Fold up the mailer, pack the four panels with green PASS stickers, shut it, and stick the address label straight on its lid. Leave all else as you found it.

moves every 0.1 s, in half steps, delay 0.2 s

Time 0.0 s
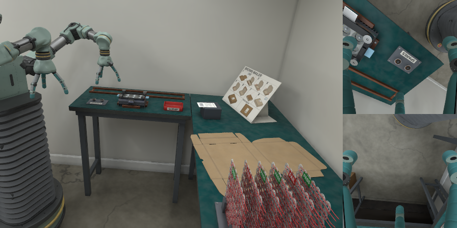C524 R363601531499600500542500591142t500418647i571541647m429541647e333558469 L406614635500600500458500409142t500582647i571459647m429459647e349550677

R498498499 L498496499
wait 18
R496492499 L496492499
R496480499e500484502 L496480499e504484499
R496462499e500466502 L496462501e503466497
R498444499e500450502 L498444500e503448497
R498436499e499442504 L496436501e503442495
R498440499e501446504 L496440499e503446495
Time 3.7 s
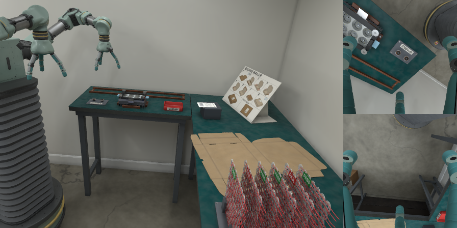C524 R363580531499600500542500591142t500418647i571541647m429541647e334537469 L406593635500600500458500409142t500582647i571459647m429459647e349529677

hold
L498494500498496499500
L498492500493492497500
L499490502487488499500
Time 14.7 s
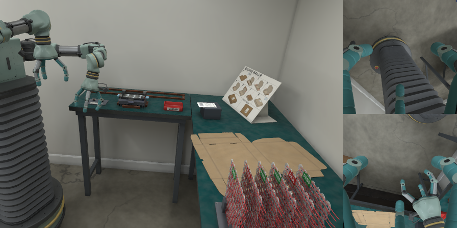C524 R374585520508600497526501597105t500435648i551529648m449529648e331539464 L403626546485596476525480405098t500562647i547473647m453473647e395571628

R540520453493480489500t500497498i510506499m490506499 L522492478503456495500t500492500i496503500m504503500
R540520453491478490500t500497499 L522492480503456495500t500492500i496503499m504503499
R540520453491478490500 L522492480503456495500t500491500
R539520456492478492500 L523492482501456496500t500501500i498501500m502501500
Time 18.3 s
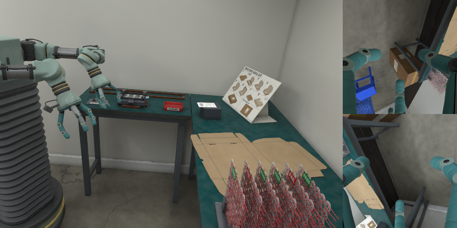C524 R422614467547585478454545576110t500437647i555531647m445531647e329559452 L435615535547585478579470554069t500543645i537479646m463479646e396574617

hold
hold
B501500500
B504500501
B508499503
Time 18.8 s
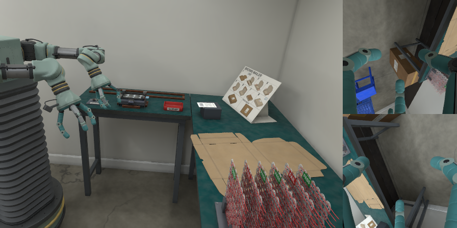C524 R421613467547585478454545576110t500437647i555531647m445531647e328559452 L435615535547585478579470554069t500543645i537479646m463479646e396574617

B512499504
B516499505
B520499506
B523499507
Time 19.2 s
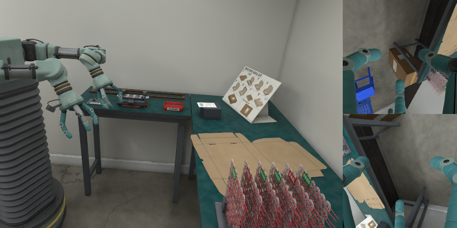C524 R426613466547585479453545576110t500437647i555531647m445531647e333559450 L438615535547585478578470555069t500543645i537479646m463479646e399574616

B526498508
B529498509
B533498510
B536498511
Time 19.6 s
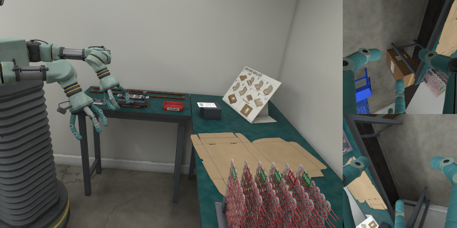C524 R437613465548585480451545575110t500437647i555531647m445531647e345559447 L448615534548585479577470556069t500543645i537479646m463479646e407574614

B539498512
B541498513
B544498514
B546497515
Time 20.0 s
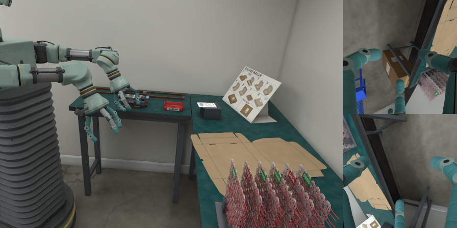C524 R453613463548585481449545573110t500437647i555531647m445531647e362559442 L462615532549585481575470559069t500543645i537479646m463479646e419574612

B549497515
B551497515
B553497516
B554497517
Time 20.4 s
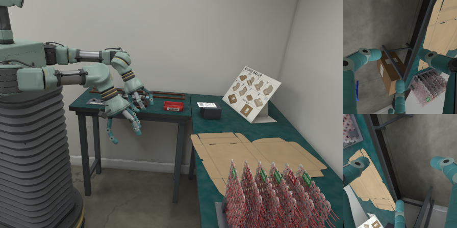C524 R474613462549585483446545571110t500437647i555531647m445531647e384559437 L480615531549585483573470562069t500543645i537479646m463479646e434574609

B556497518
B558497518
B559497518
B559497518
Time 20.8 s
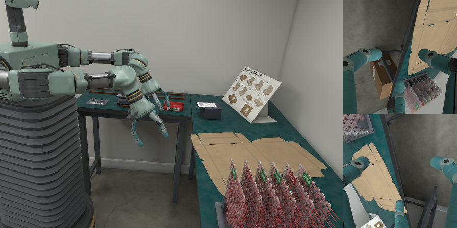C524 R499613462550585486443545569110t500437647i555531647m445531647e409559432 L501615531550585485570470565069t500543645i537479646m463479646e451574606

B559497519
B560497519
B560497519
B560497518
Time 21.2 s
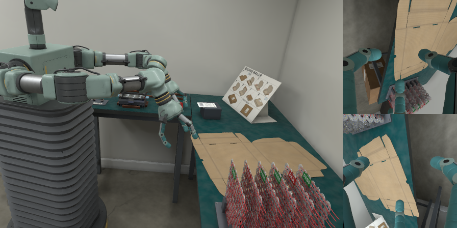C524 R525613463551585488439545565110t500437647i555531647m445531647e437559429 L524615532551585488566470569069t500543645i537479646m463479646e469574605

B560497519
B560497518
B559497518
B557497518
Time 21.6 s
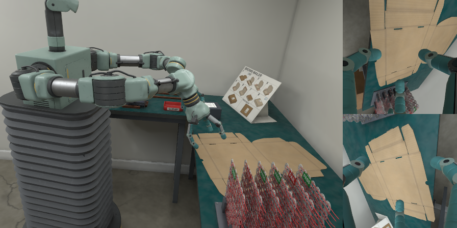C524 R551613465551585491436545562110t500437647i555531647m445531647e465559426 L546615534551585491562470572069t500543645i537479646m463479646e488574604

B556497518
B555498517
B553498516
B551497516
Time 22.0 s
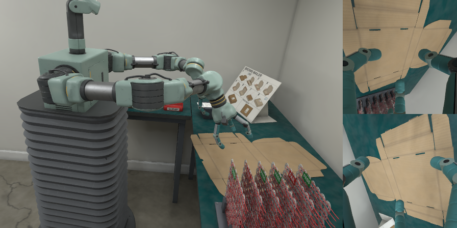C524 R575613468552585493433545559110t500437647i555531647m445531647e491559426 L567615537552585493559470575069t500543645i537479646m463479646e506574604

B549497516
B547497515
B544498513
B542498513
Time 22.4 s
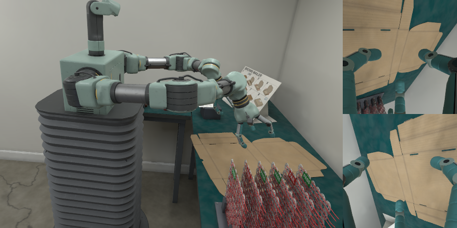C524 R597613472552585496430545556110t500437647i555531647m445531647e515559426 L586615541552585495556470578069t500543645i537479646m463479646e522574605

B539498512
B536498512
B533498510
B530498509
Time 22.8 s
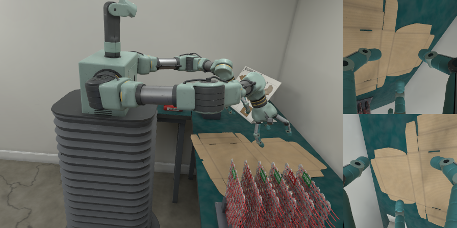C524 R614613476552585497429545554110t500437647i555531647m445531647e533559427 L601616544552585497553470580069t500543645i537479646m463479646e534574606

B527498508
B523498507
B519499506
B516499505
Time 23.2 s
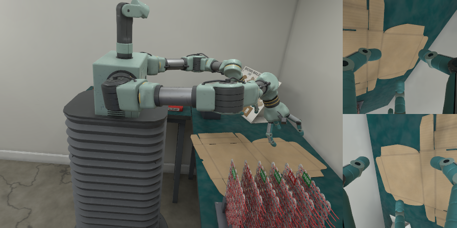C524 R626613479552585499427545552110t500437647i555531647m445531647e546559428 L611615547552585498551470581069t500543645i537479646m463479646e543574607

B512499504
B509499503
hold
hold
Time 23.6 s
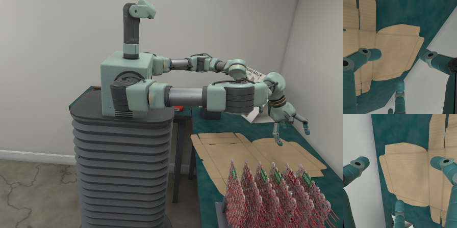C524 R631613480552585499427545551110t500437647i555531647m445531647e552559428 L616616548552585499550470581069t500543645i537479646m463479646e547574608

hold
hold
hold
hold
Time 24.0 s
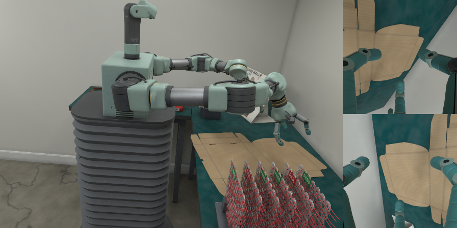C524 R631613480552585499427545551110t500437647i555531647m445531647e553559429 L615615548552585499550470581069t500543645i537479646m463479646e547574608

R508516500500496502500 L508514500500496502500
R516534500499492504500 L517532504499492504500
R531564503499486506500 L532562507499486506500
R544582504498482509500 L543584508500482508500e516534463
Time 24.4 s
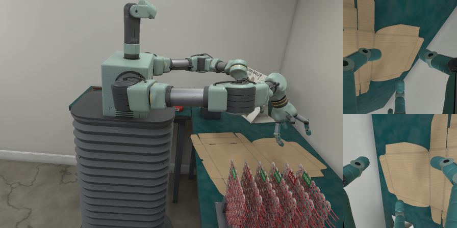C524 R632616480551586500425544550110t500437647i555531647m445531647e553561430 L617618548551586500549471582069t500543645i537479646m463479646e548575607

R550600504498480511500 L550598511500480510500e523534449
R550600503500478508500 L552598510500480510500e522540444
R540584503499482506500 L541580509500482508500
R529560501501486504500 L530558505499486506500
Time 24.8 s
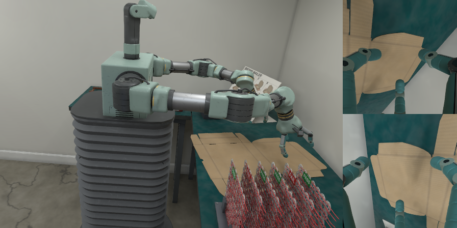C524 R641632481545589505417539540110t500437647i555531647m445531647e556572439 L625634550546589505541474587069t500543645i537479646m463479646e551581600

R513530501 L513530503
R502512500
hold
hold
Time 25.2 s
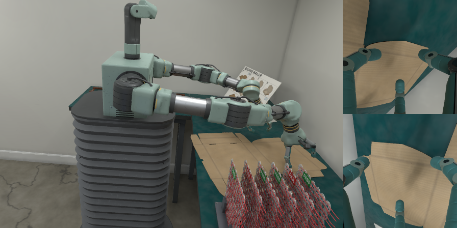C524 R645641482543590508414538535110t500437647i555531647m445531647e557579445 L630642551542590508536475590069t500543645i537479646m463479646e552586595

hold
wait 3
R493496497
R493496497
hold
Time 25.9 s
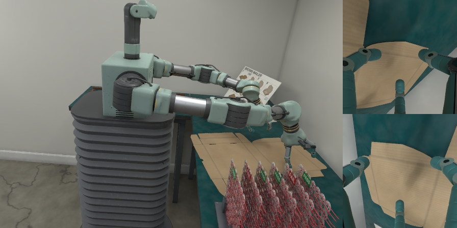C524 R645641482543590508414538535110t500437647i555531647m445531647e557579446 L629642551543590508536475590069t500543645i537479646m463479646e552586595

hold
R502510500500498500500 L507510504
R510524500 L514524507501498498500e504510483
R513542501 L516542508e505516478
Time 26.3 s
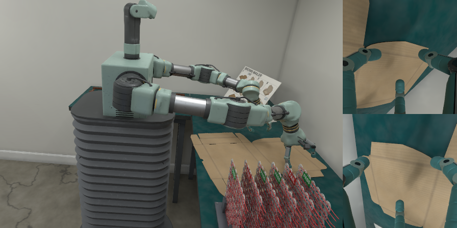C524 R646641482543590508414538535110t500437647i555531647m445531647e557579446 L630642551543590508536475590069t500543645i537479646m463479646e552586595

R509548502 L512550505e505518478
R500548500498500500500 L505546503e502526481
R496536499 L498538500
R491526498 L496526499
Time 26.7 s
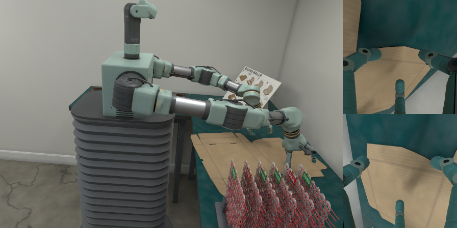C524 R648649482542590508414537535110t500437647i555531647m445531647e556585454 L633651553543590509535474590069t500543645i537479646m463479646e553589592

R489516498 L493520497
R487512497 L493514497
R489506496 L495506497
R489506496 L496504499
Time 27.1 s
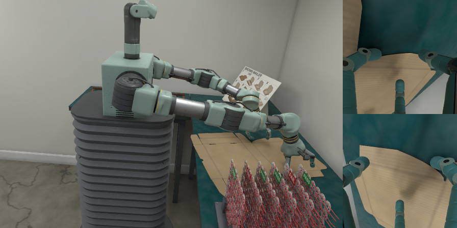C524 R648653482542590508414538534110t500437647i554531647m445531647e556587457 L632655553543590509535474590069t500543645i537479645m463479646e552592592

L498502499
Li502498501
Ri502503500
Ri503504500 Li503497501
L498502499500500500500
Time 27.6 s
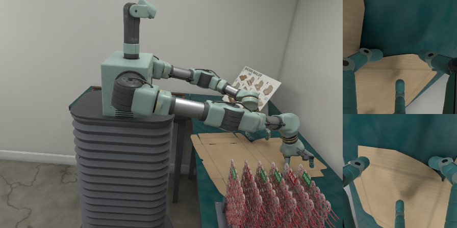C524 R648654482542590507414538534108t500437647i553529646m445531647e556587457 L632656553543590509535475590068t500543645i535480645m463479646e552592592

R488502495502502500500i503505500 L499502496500502500500i504496501
R482502492502506500500i504506500 L499502494500504500500
R470502485502510501500 L498500490500508502500
R462502480502514501500i505507500 L497500486500510502500i505495501
R455502476503514503500i506508500 L498500482500514502500
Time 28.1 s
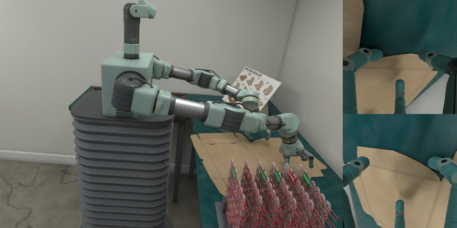C524 R646654481542590506415537536108t500437647i552529647m445531647e556587452 L632656552543590508537475589068t500543645i536481645m463479646e552592591

R453502476501516504500 L497500478499516502500i505494502
R453502476501516504500i507508499 L496500476499520504500i505493502
R456502478500516502500i508508498 L496500476499520504500
R455502476500516502500i508508498 L495500479499518504500
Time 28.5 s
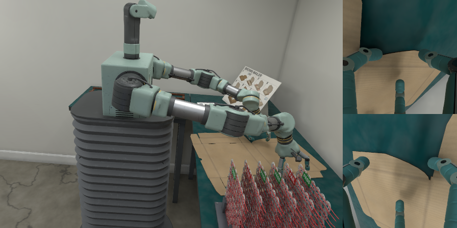C524 R639654478541591503417536544108t500437647i552530648m445531647e555585440 L632656549541591504546476586069t500543645i537480645m463479646e552592591

R456502478501516504500i508508498 L495500481500514502500i504493501
R462502478501514504500i508507498 L494500485500510500500i504493501
R470502485500510502500 L495500489500508500500
R481502490
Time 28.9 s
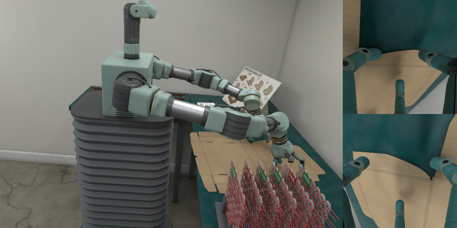C524 R632654474540592499421535551110t500437647i554532647m445531647e554583433 L632655546540592500554477581070t500543645i538478646m463479646e553591589

hold
R493502497i507505499
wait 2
B495500500
Ri506504499 Li503496500 B483501500
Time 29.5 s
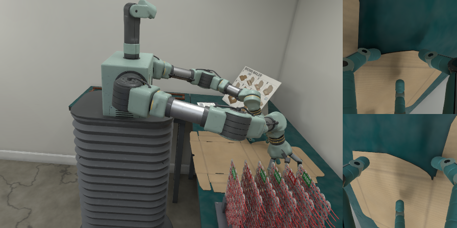C524 R631654473539592498422535552111t500437647i555533646m445531647e554582431 L632655545539592499556477580070t500543645i538478646m463479646e553591589

B467501500
R485500497502502500500 B455501500
Ri508511499 Li508494502 B452501500
Ri507510498 L490496500i508495501 B460502500
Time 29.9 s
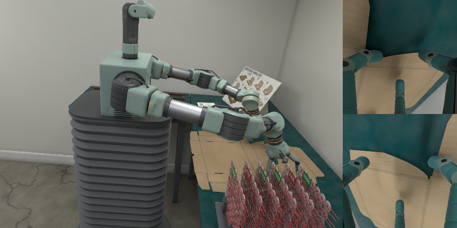C524 R624654473539592498422534552108t500437647i553527647m445531647e543582431 L625656545539592499556477580067t500543645i533479645m463479646e542591590

Li506497501 B477501500
R510508500i500501500 Li500502500
Ri499500500 Li498504500
R508508498i497498501 Li498504500
